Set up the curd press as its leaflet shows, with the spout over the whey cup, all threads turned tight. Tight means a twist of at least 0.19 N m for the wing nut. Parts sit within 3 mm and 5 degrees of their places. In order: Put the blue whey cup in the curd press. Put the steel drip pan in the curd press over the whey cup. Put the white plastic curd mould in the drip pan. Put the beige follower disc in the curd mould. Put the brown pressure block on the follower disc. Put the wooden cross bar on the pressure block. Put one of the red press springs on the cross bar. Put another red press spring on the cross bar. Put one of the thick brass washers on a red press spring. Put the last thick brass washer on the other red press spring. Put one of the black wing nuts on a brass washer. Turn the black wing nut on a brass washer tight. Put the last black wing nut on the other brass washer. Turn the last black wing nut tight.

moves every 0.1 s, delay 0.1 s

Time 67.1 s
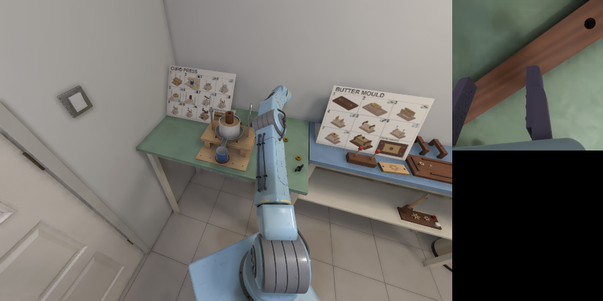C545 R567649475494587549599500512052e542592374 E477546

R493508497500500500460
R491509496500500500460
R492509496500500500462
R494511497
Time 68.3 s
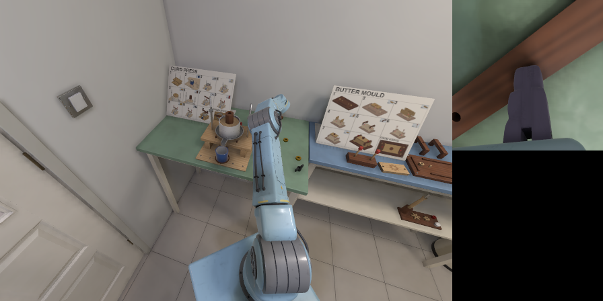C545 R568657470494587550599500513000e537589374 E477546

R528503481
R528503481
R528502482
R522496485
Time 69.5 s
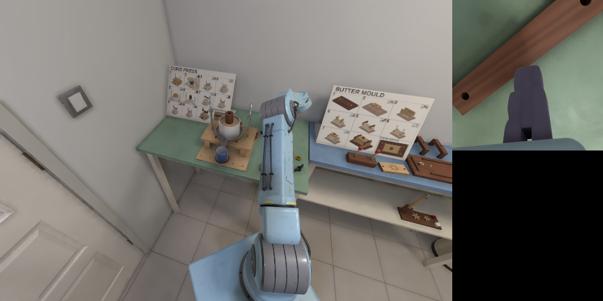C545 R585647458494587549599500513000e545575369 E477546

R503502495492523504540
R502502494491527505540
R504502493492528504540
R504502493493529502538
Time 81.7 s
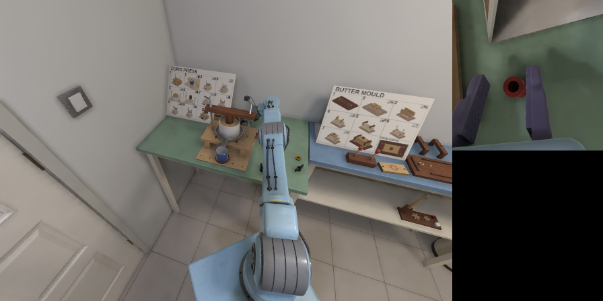C545 R524653468425560528535500594038e547606376 E477546

R500516500
R500513500
R500507500
hold
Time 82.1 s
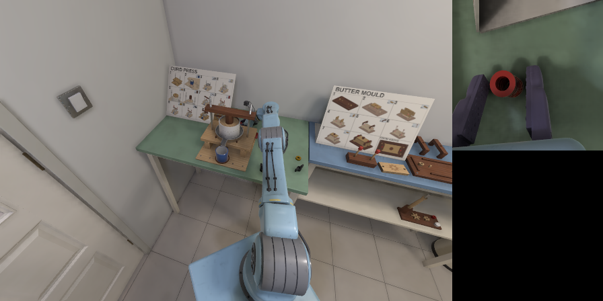C545 R524660468425560528535500594038e548611376 E477546

hold
hold
R500500500500500500462
hold
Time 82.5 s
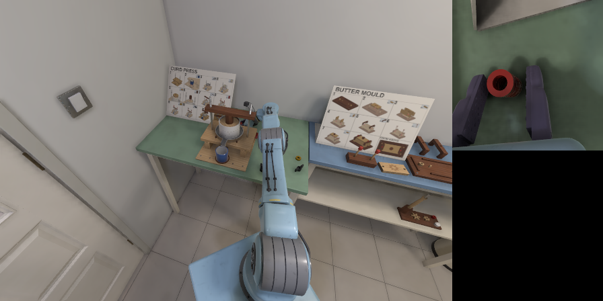C545 R524660468425560528535500594038e548611376 E477546

hold
hold
hold
hold
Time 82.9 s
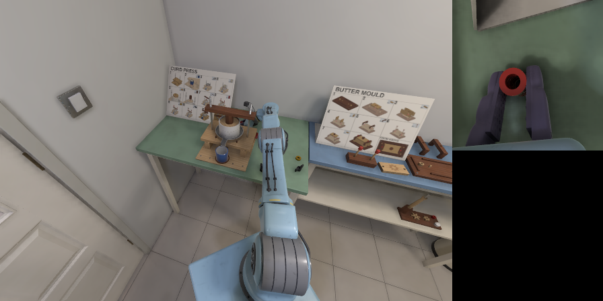C545 R524660468425560528535500594019e548611376 E477546

R500499500
R500494500
R500486500
R500475500
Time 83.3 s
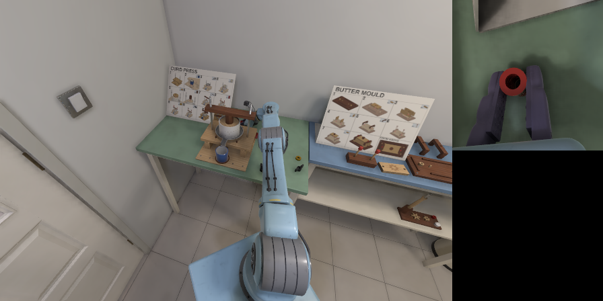C545 R524658468425560528535500594019e547610376 E477546

R500470500
R500479500
hold
hold
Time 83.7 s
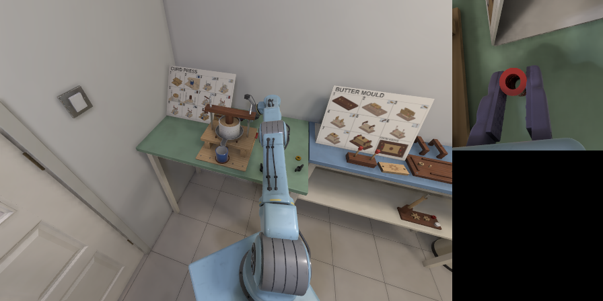C545 R524649468425560528535500594019e547602376 E477546

hold
R499479503497508499500
R499458505494515498500
R496448502494517498500
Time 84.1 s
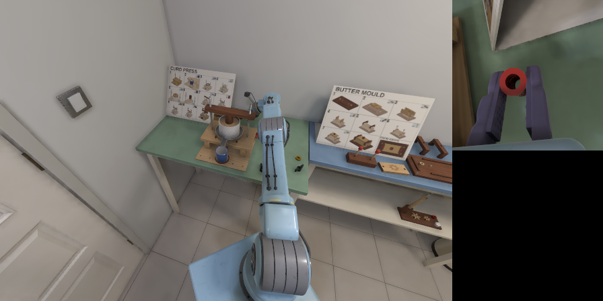C545 R524639470429562533545503589019e544592374 E477546

R495453499495517499500
R491453494496515499500
R488453489497513499500
R485456485498511499500
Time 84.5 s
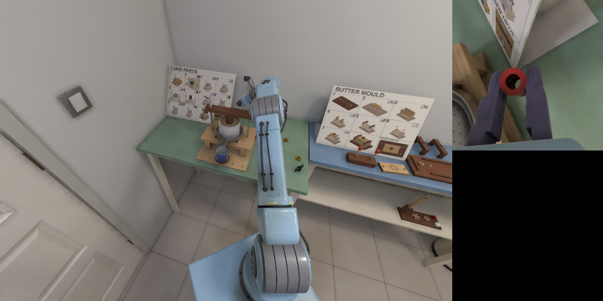C545 R521621468438565544562508578019e536574369 E477546

R483459481499509499500
R481461477500508499500
R479463475501508499500
R476467474501509498500
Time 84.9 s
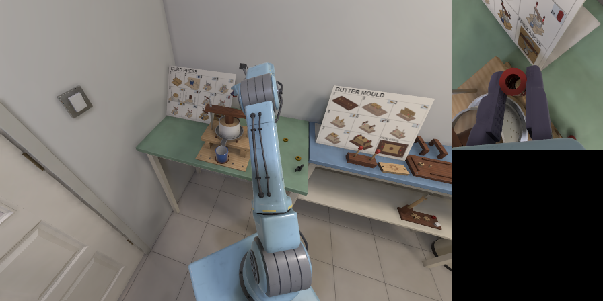C545 R513604459445566551573507568019e525553357 E477546

R474470474501510498500
R470474473502512499500
R468479472503514499500
R465486472504516499500
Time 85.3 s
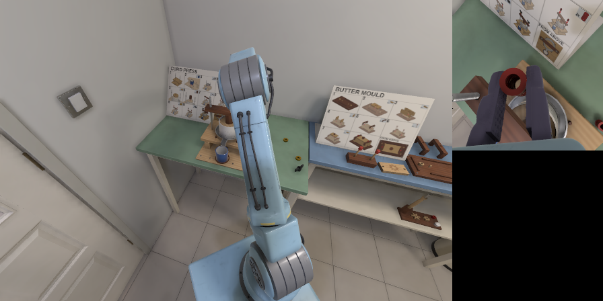C545 R499590446458565563585504553019e510534336 E477546

R466492474505516499500
R472501479505513499500
R480509485504510499500e490493482
R490508492e497497492
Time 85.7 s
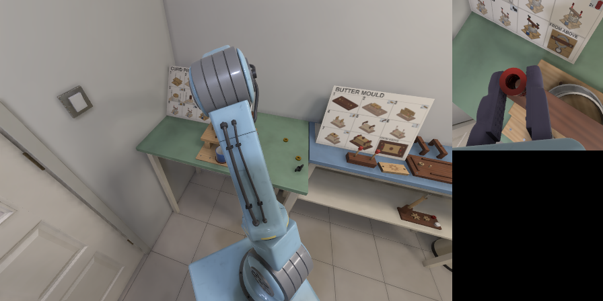C545 R488589437471560574593500536019e502529324 E477546

hold
hold
hold
R500504500
R500508500
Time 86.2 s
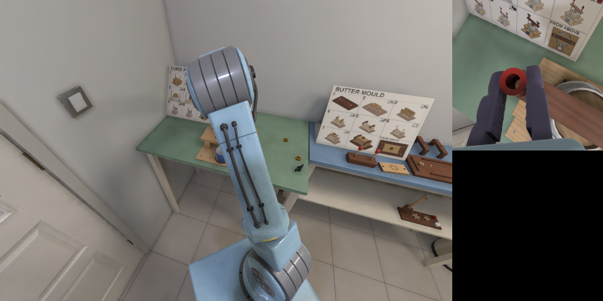C545 R486590436473560576594499534019e501528322 E477546

R500508501
R500505501
R500503500
hold
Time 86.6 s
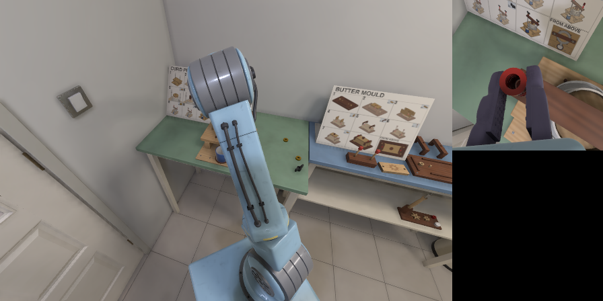C545 R486593436473560575594499534019e501529323 E477546

hold
hold
R500509500
R500518500500501500500
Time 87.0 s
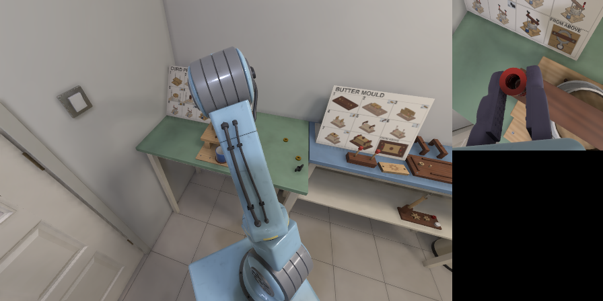C545 R486594436473560576594499534019e501529323 E477546

R500522500
R500520500
R500517500
R500512500
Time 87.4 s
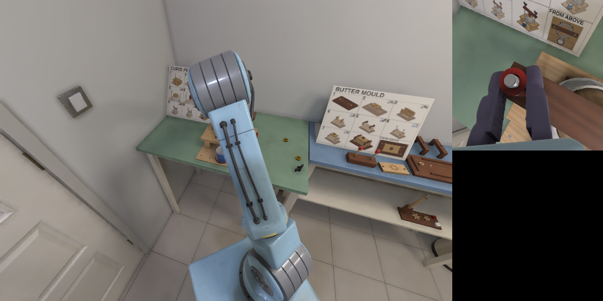C545 R486604436474560576594499533019e500532327 E477546

R500505499
hold
R500501500
hold
R500501500500500500515
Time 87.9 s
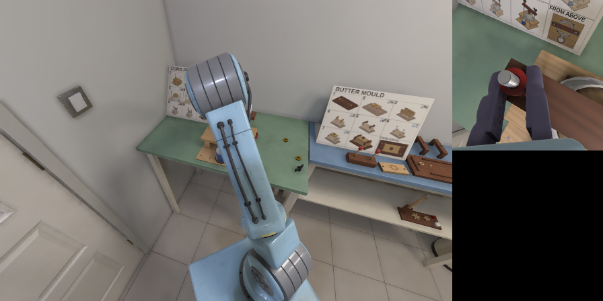C545 R486605436474560576594500533019e499532327 E477546

hold
hold
hold
R500498500
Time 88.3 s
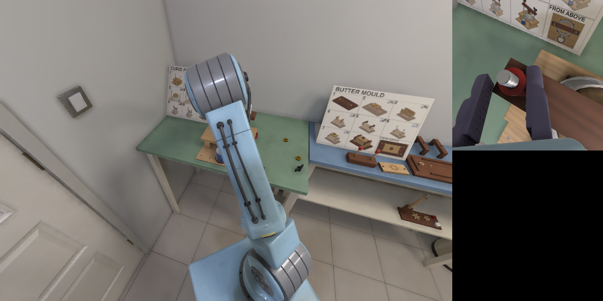C545 R486605436474560576594499533034e499532327 E477546

R502489501
R504478502
R504465501e504491488
R502459500500499500500e497492485
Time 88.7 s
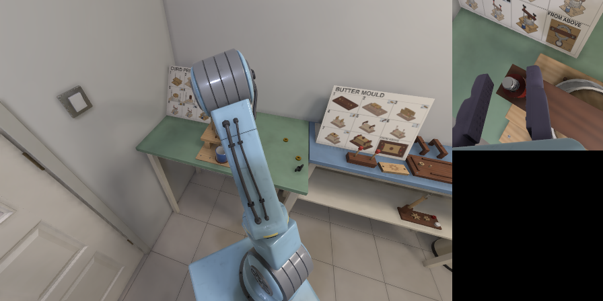C545 R487598437474559576594500533034e502531326 E477546

R514472504497493495500
R536492511494487488500
R548506514492483485500
R547508512491480485500
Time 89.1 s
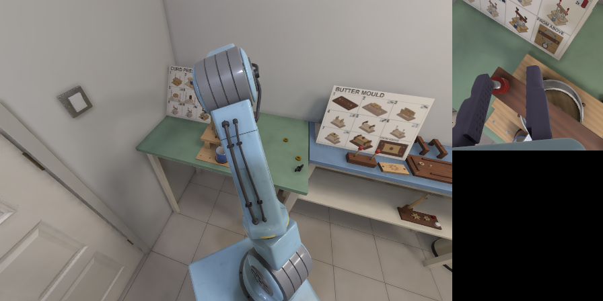C545 R500590440471569566586489549034e505531328 E477546

R547508512491479486500
R546509513492479488500
R546511513492477489500
R545513512492476490500
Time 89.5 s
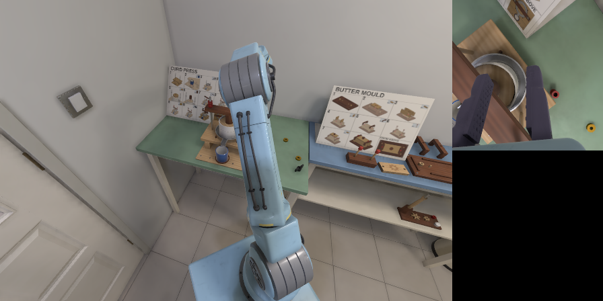C545 R520594445467582546563482576034e517539343 E477546

R543518512491476492500
R539523511491476494500
R533532507492476496500
R525540501493475497500
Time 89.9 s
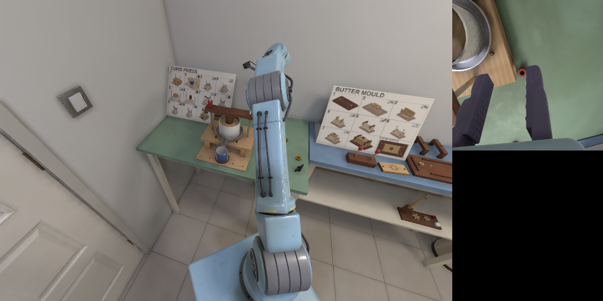C545 R538604449463590522529489595034e534556359 E477546

R519544496494474498500
R516547493494474499500
R513547489495475500500
R510548488496476502500
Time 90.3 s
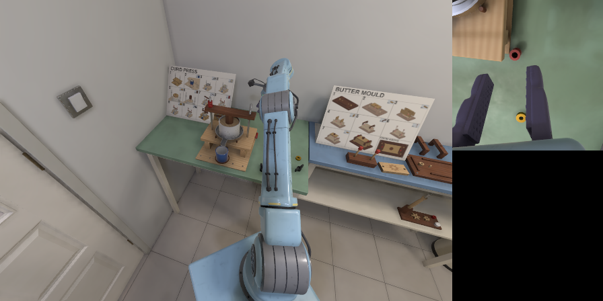C545 R545624446461592499490497599034e544573368 E477546

R509546487496477503500
R508547487496477504500
R505533490498484503500
R502513496499493501500
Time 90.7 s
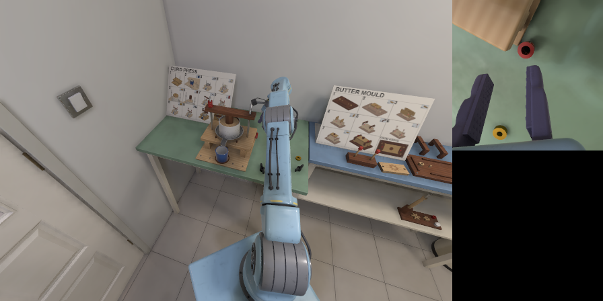C545 R548642441459590482461501592034e548584372 E477546

hold
hold
R493512505500501500504
R487524509
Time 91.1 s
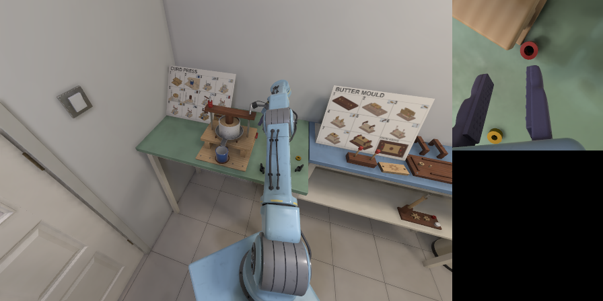C545 R548645442460590481459501591035e548589373 E477546

R488528507
R492522502
R494518499
R496518499
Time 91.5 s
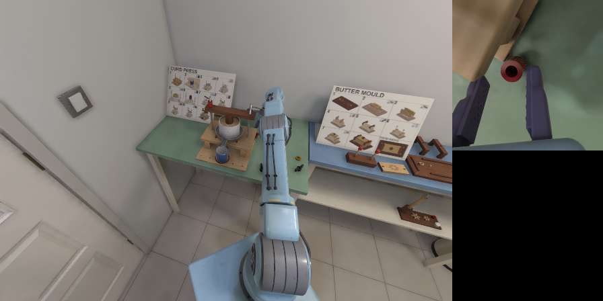C545 R543655443460589481459501591038e546596375 E477546

R499513496
R501507495
R501502496
hold
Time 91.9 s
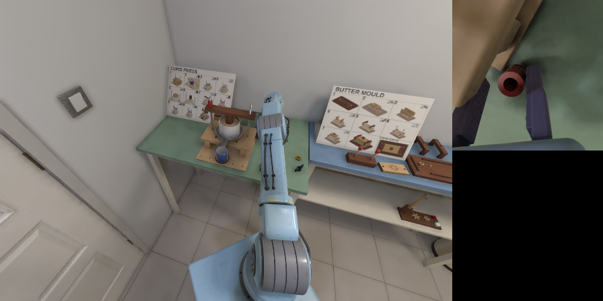C545 R543659442459589481459501591038e544594375 E477546

hold
hold
R500500500500500500462
hold
hold
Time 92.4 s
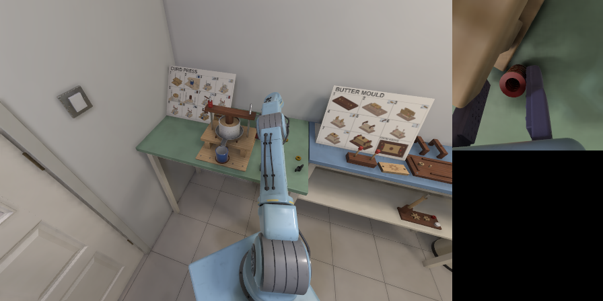C545 R543659442460589481459501591029e544594375 E477546

hold
hold
hold
R502496501
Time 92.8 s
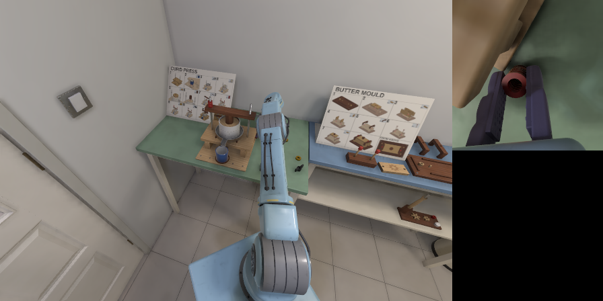C545 R543659442460589481459501591019e544594375 E477546

R505488501
R510478502
R514468503
R513472503
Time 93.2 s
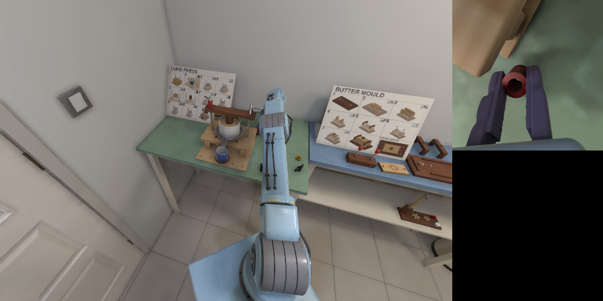C545 R547650443460590481459501591019e548592374 E477546

R506486501
hold
hold
hold
R500477502500512496500
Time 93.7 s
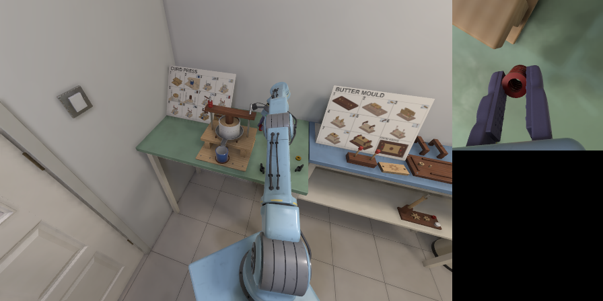C545 R549647443460589481459501591019e550593374 E477546

R500454503499525491500
R501443501499531490500
R501447502500531492500
R501446502501531493500
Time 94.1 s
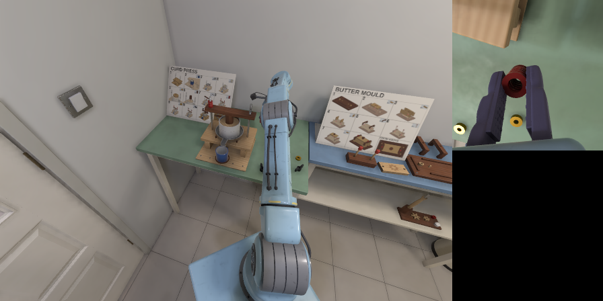C545 R549631444465593492489504599019e545576370 E477546

R500446500501531494500
R499447499502532496500
R497450496503533498500
R494454492504533499500
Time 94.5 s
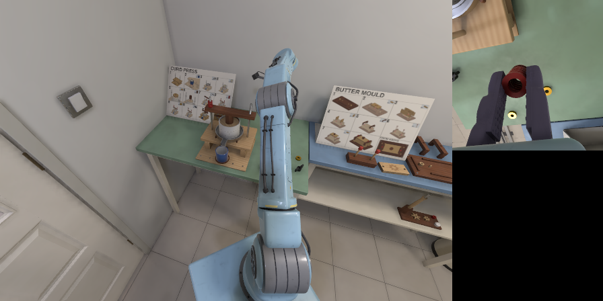C545 R549605444474596511542501591019e535555359 E477546

R491460488504534500500
R486469480505533501500
R481477473506532502500
R477486466506530504500e465462450
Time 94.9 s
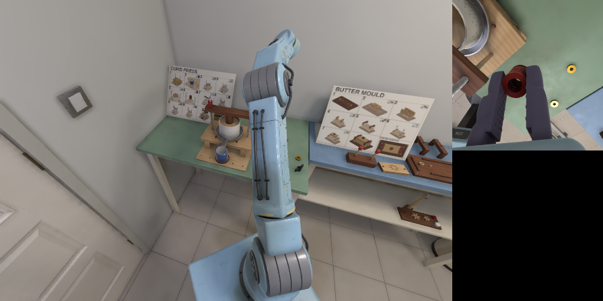C545 R544589437484594529581496558019e521538343 E477546

R475495464506528505500e475464446
R479504467506523505500e484472453
R482511473505518504500e487482465
R489511485502510502500
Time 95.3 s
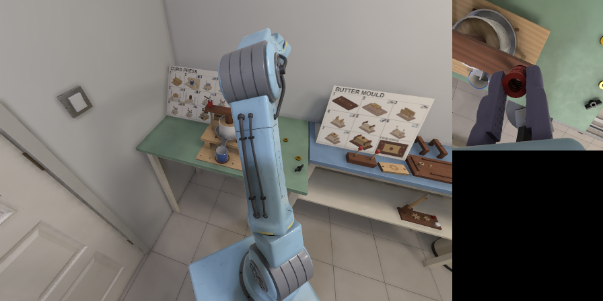C545 R534588422491590543597499523019e512525323 E477546

R496505495500504501500
hold
hold
R500504500
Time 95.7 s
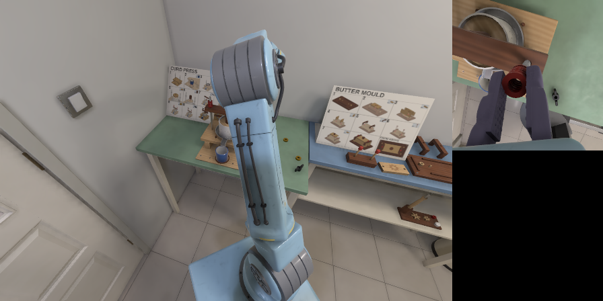C545 R532590420493589544599500516019e511525322 E477546

R500508500501500500500
R500508500
R500505500
R500503500
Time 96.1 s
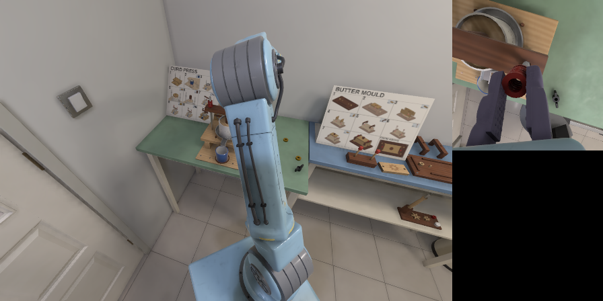C545 R532593420493589545599500516019e511525322 E477546

hold
hold
hold
R500509500
R500518500
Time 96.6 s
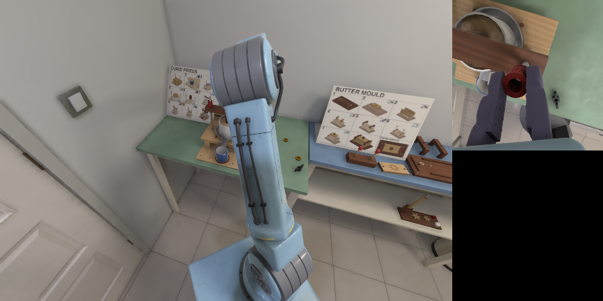C545 R532593420493589545599500516019e511526323 E477546

R500522501
R500520500
R500516499
R500511500
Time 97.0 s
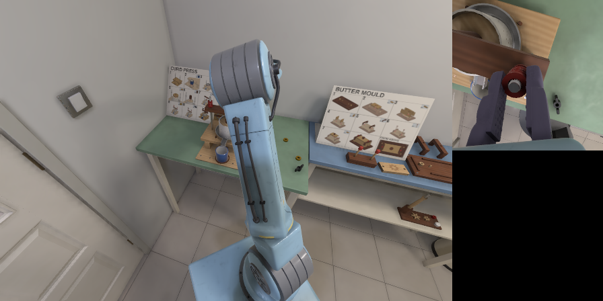C545 R532602420493589545599500516019e511527325 E477546

R500506500
R500502500
hold
hold
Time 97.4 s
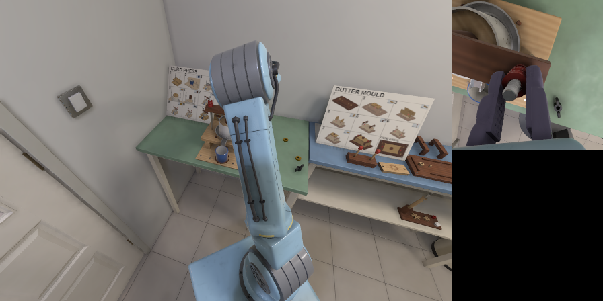C545 R532604420493589545599500516019e511528326 E477546

R500501500500500500515
hold
hold
hold
R501495500
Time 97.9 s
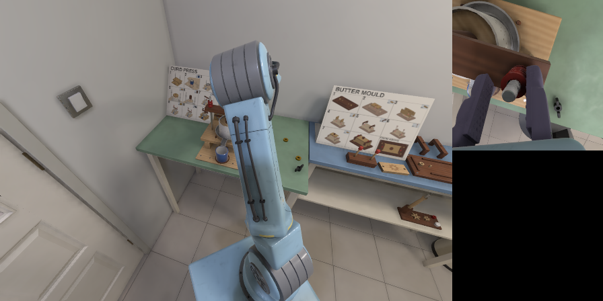C545 R532605420493589545599500516034e511528326 E477546

R503486501
R504473501
R502460500
R512465502500502500500
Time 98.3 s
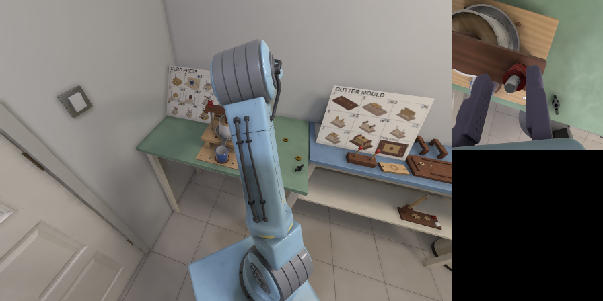C545 R533596420492589545599500516034e512525322 E477546

R533486507500505500500
R548506511499508500500
R551515512500509500500
R548520510500509499500
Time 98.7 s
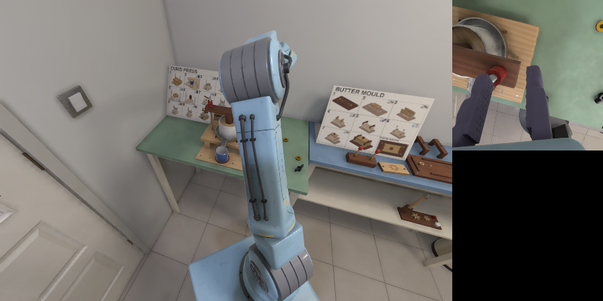C545 R548592423497589545600500508034e517528329 E477546

R546526509500509499500
R542532508501509500500
R538537507501509500500
R533540507501509500500
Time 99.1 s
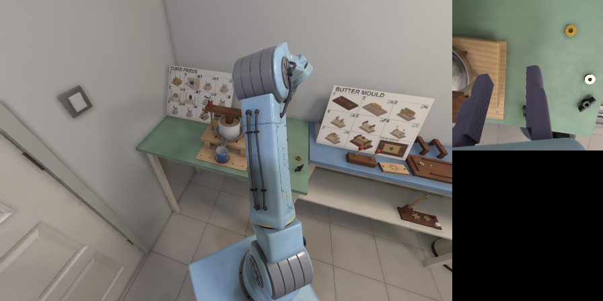C545 R566602427502589546600500496034e522533338 E477546

R528543506501509499500
R527545505501508499500
R525546505501508500500
R525547505502508500500
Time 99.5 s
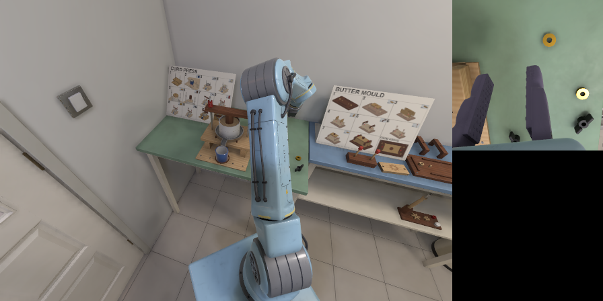C545 R580623430509588546598499481034e529545351 E477546

R523547505502508500500
R523547505502508500500
R524547505502508499500
R519535503501506499500
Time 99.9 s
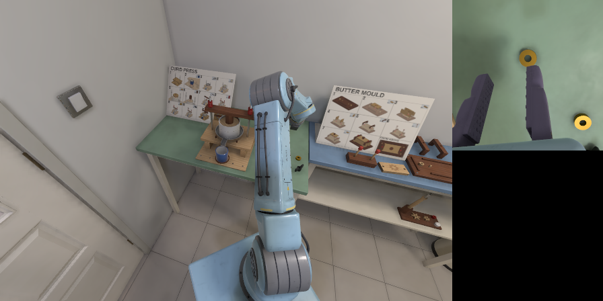C545 R589642432514587547596500470034e534554358 E477546

R508517501
R501502500
R499499500
hold
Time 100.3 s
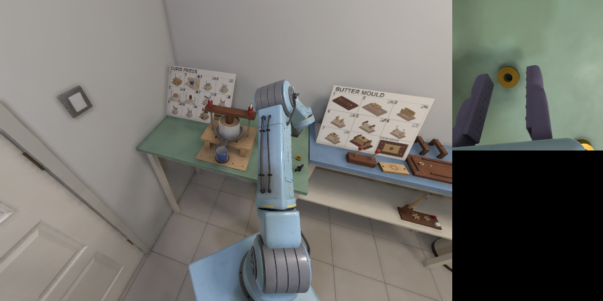C545 R594651433517587547594500465034e538560362 E477546

R496506500500500500509
R491516500
R491523500
R496522499
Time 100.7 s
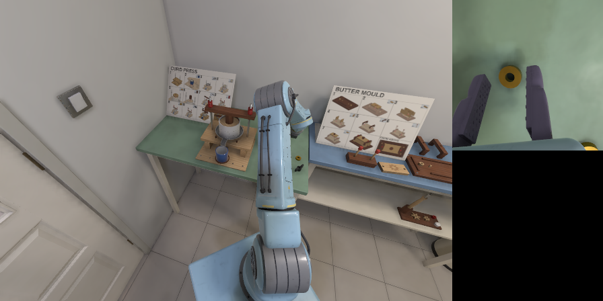C545 R592656433517587546594500465043e537562363 E477546

R497516500
R495508502
R494502502
R497500501
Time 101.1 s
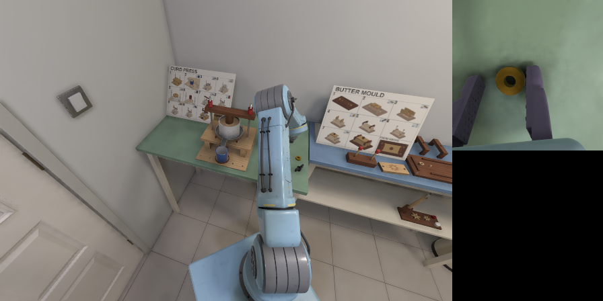C545 R590661433517587547594500465043e538564364 E477546

hold
hold
R500500500500500500460
R500500500500500500460
R500500500500500500460
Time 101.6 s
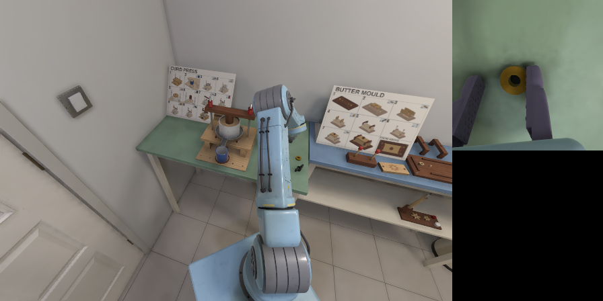C545 R590661433517587547594500465039e537564365 E477546

R500500500500500500465
hold
hold
R500497500
